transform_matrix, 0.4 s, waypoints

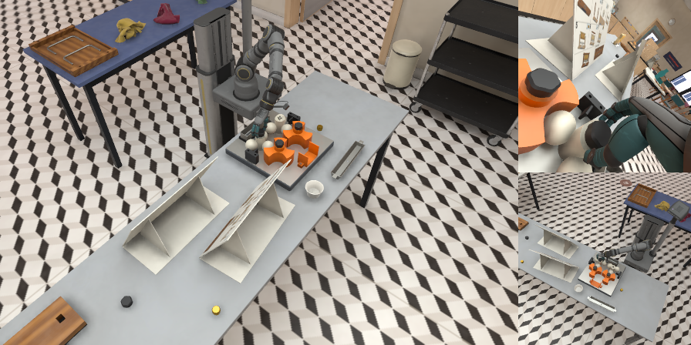R 400 -305 135, -1 0 -100, -4 -100 0, 45, tips 12 10 105, 20 68 106, 5 68 106. Base. Camera 1198 -1328 1334, -41 52 -75, 78 62 1
matrix: 0.999 -0.042 -0.011 0.400 -0.042 -0.999 0.002 -0.305 -0.011 -0.002 -1.000 0.135; gripper: 0.045; thumb: 0.012 0.010 0.105; index: 0.020 0.068 0.106; middle: 0.005 0.068 0.106
base: 0.000 0.000 0.000

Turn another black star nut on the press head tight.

matrix: 0.673 0.739 -0.015 0.400 0.739 -0.673 -0.002 -0.304 -0.012 -0.010 -1.000 0.134
